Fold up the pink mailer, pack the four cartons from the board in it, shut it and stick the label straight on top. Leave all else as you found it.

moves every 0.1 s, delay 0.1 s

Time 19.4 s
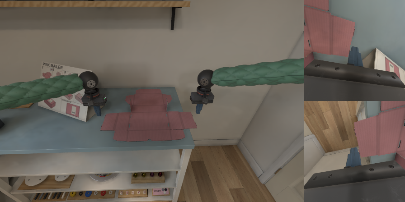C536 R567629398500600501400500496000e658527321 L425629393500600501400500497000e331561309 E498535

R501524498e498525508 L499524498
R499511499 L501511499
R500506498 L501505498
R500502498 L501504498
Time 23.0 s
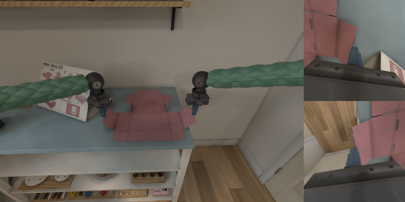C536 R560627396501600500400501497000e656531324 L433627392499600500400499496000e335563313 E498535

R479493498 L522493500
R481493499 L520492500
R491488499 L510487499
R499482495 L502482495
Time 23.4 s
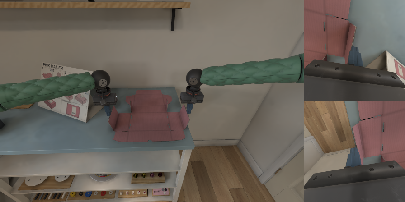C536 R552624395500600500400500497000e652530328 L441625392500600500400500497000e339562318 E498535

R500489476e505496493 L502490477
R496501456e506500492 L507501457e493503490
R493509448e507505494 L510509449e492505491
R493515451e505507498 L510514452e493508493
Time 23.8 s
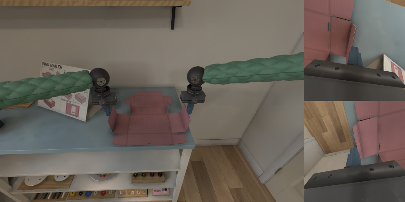C536 R551620386500600500400500497000e655526324 L443620382500600500400500497000e336559314 E498535

R496531465e500515504 L507531465e497516495
R498543480e496521510 L503543480e500521499
R499537492e494519511 L501537492
R501498500e498502503 L501502501500500500510
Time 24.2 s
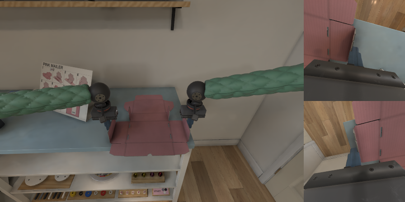C536 R549630373500600501400500497000e657530324 L445628369500600501400500497000e333563312 E498535

R501500500500500500500e498503503 L501501501500500500505
Re496501504
hold
hold
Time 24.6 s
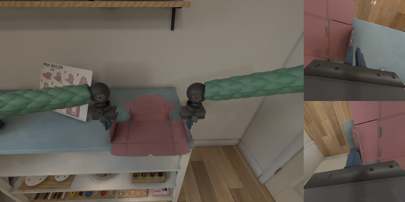C536 R548631372499600501400499497000e657531324 L445629369500600500400500497004e333563312 E498535

hold
hold
hold
R499498502 L500499502
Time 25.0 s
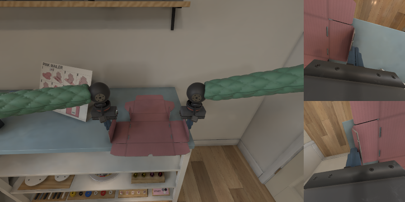C536 R548630372500600502400500497000e657531323 L445629369500600500400500497000e333563312 E498535

R498498505 L501498505
R498499511 L500498512
R498500517 L499498518
R498499522 L499498524
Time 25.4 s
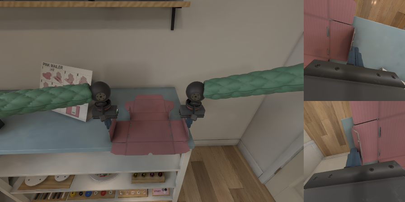C536 R548630375500600502400500497000e656531325 L445628371500600500400500497000e334563313 E498535

R499499525 L499498526
R499499526e487502513 L499498526
R498498524e486500513 L499499524
R498498520e487501512 L500498521
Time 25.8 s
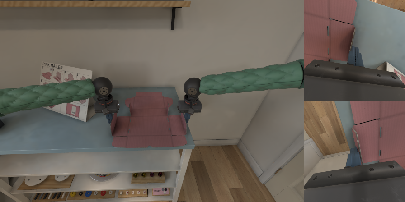C536 R548631385500600501400500497000e652531328 L445628382500600500400500497000e337563316 E498535

R499498515 L500498516
R499498509 L500498508
L500499502
R500499499
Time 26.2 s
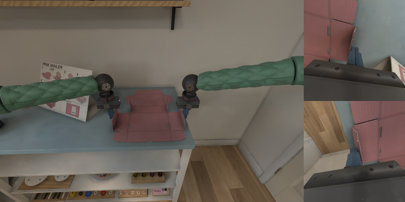C536 R547630392499600501400500497000e649531330 L445628389500600500400500497000e340563318 E498535

hold
R502499499 L499499499
R509499499499500500500 L493499499
R518499499 L485499499e496500495
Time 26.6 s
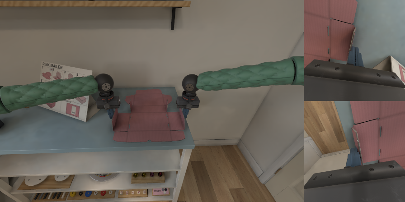C536 R547630392499600502400499497000e650531330 L444628389500600501400500497000e340563318 E498535

R527499499 L476499499e489498488
R534498499 L469499498e485499483
R537495495 L464501492e482501478
R537492488 L463501486
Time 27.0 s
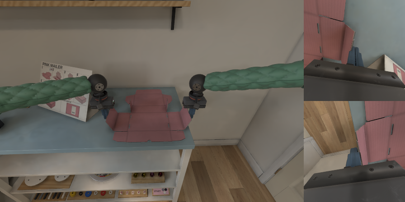C536 R558630392499600501400499497000e656532324 L435628389500600501400500497000e334562312 E498535

R525496474e518502480 L476503473
R511501462499500499500e513502485 L492504461
R501503456e509503489 L503504456
R493505458e507506493 L510505459
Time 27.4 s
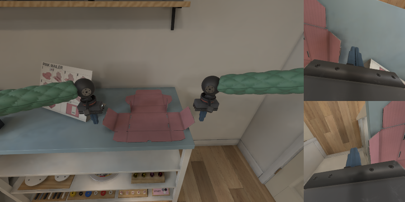C536 R568629383500600500400500497000e666533313 L425630379500600501400500497000e325562301 E498535

R479506472500500500500e492503511 L523507473
R466509486e478499528 L535509488
R458510495e468499538 L542510498
R459509498e470500535 L540509501
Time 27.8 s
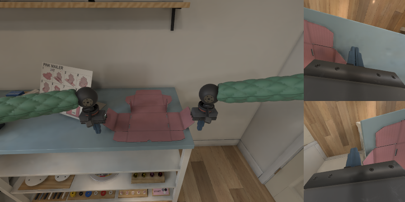C535 R560632371500600500400500497000e665534316 L434633367500600501400500497000e326564303 E498535

R473504498 L526504500
L510500498
R499496497
hold
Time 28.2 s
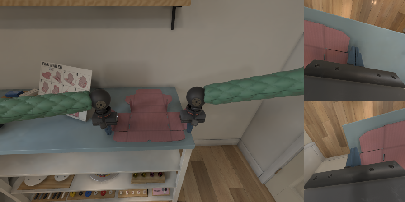C536 R549635369500600500400500497000e657533323 L445636367500600500400500497000e333566310 E498535

hold
hold
R500500501 L500499501
R500500501 L501499501
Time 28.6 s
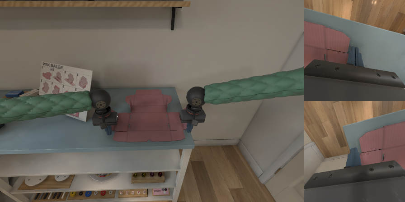C536 R549635370500600500400500497000e657533324 L445636367500600501400500497000e333566311 E498535

hold
hold
R500500499 L500500499500501500500
R500506498 L500505498
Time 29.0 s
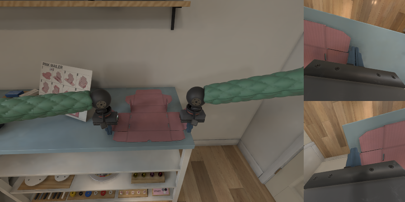C536 R549635370500600500400500497000e657533324 L445636367500600501400500497000e333566311 E498535

R500513496 L501509496499501500500
R499513496 L502510497
R498509498 L503507499
R496503499 L504503499
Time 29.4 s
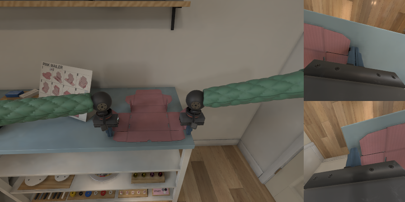C536 R549639369500600500400500497000e656535325 L446639367500600500400500498000e334568311 E498535

R495500499 L505501499
R494501499 L506501499
R495501499 L507501499
R495501499 L507501499
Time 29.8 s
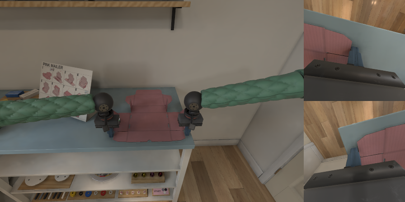C536 R547640370500600500400500497000e655536327 L447640367500600500400500498000e335569313 E498535

R496501499 L506501499
Re493500506
R496500499 L505500499
R496498499 L505498499
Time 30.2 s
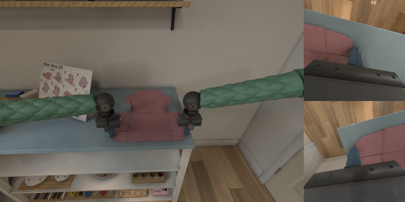C536 R546640370501600500400501497000e654535328 L448640367499600500400499498000e336569314 E498535

R496494499 L505495499
R496490499 L506490499
R495487498 L507486498
R493485498 L508485498
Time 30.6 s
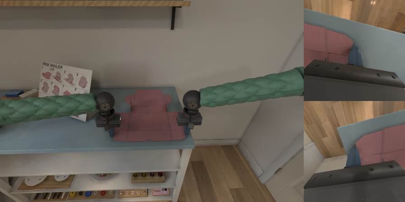C536 R546638369501600500400501497000e654534327 L448639367498600500400498498000e336568314 E498535

R492484498 L508485498
R489484499 L510484499
R489485499 L511485499e506494508
R496490499500500503500 L504490499501500496500
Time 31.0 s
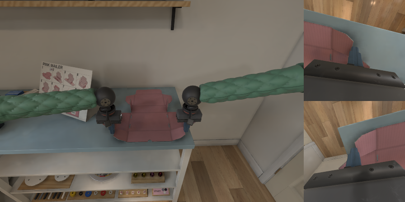C536 R544632369501600500400501497000e653531327 L450632367498600500400498498000e337566315 E498535

R505497499500500506500 L495497499501500494500
R511508499500501507500 L489508499500500493500
R513516499500501507500e517516487 L488516498500500493500
R506520499500500507500e508517495 L495520498500500493500
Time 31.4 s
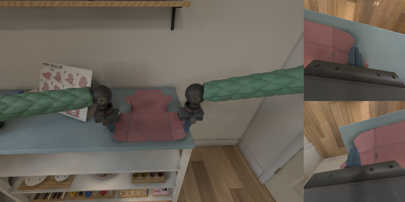C536 R546632369495600500400495498000e658533323 L449632367505600500400505498000e333566311 E498535

R498520499500500507500e505517499 L502520499500500493500
R493511499500500506500e499511503 L507510500501500494500
R492501499500500504500 L508501500501500496500
R491491499501500505500 L509492499500500495500
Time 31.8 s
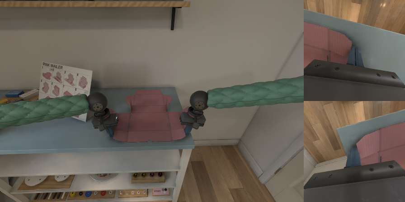C536 R546639369486599499401486498000e661539321 L449639367514599500401514498000e330570307 E498535

R488488498501500506500 L512488498500500494500
R485487498500500507500 L516487498500501493500
R480486498500500508500 L520486499500501492500
R477489498500500507500 L524489499500501494500
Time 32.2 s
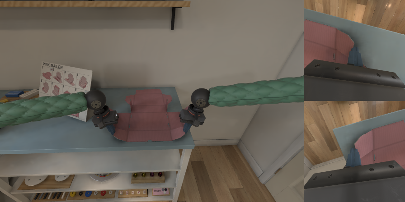C536 R543635370479598500402479497000e662539320 L451635367521598501402521497000e330570306 E498535

R474492498 L527492499500501496500e513503517
R476491499 L523491500e515497519
R476492498500500499500 L522491499500500501500e517499521
R476496497500500496500 L524495498500500504500e521500526
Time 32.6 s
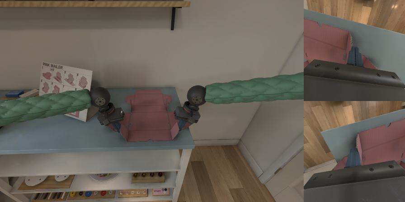C536 R533631369473596499404473498000e659538323 L461631367527596500404527498000e333570311 E498535

R476500497501500494500 L524500499500500506500
R478503498501500494500 L522503500500500506500
R478507499500500495500e468496526 L521505499500500505500
R479513498500500497500 L520509499500500504500
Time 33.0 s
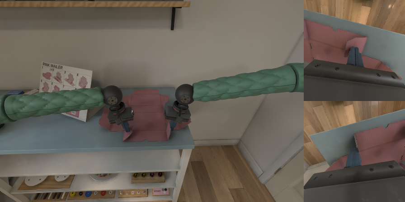C536 R524630369481598500402481497000e648535333 L471631367520598500402520498000e343569322 E498535

R481518498500500497500 L518511500
R486523498 L513512500500500502500
R492514499500500498500 L505510500500500502500
R497507498 L503507498
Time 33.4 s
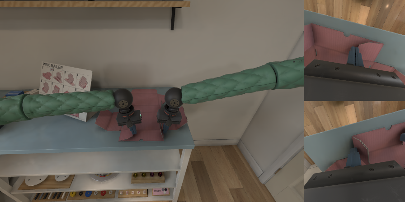C536 R516636369485599500401485497000e638535340 L478636368515599500401515498000e350572328 E498535

R499505497 L501504497
hold
L500500499
hold
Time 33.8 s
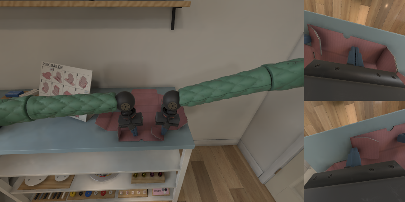C536 R515638368486599500401486497000e637536341 L479638367514599500401514498000e352573329 E498535

L500499500
hold
hold
hold
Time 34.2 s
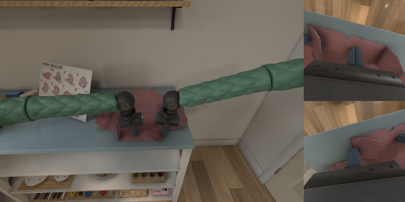C536 R515638368486599500401486497000e637536341 L479638367514599500401514498000e352573329 E498535

R502498500500500499500 L500497499500500501500
R505489500500500497500 L496488499500500502500
R510479500500500496500 L492478499500500503500
R516473499e509486491 L484474498500500503500e492485496
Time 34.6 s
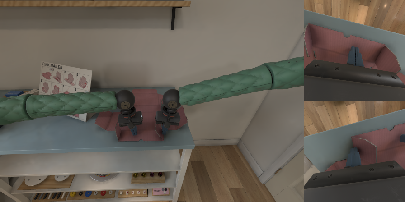C536 R516635368488599500401488497000e637535341 L478635367513599500401513498000e352572329 E498535

R523475498e517489485 L477476498e486485489
R531478499e525494480 L470478498e478488483
R533481500500498499500e525497479 L468481498500502501500
R522477501501489495500e509490490 L477474499501512505500
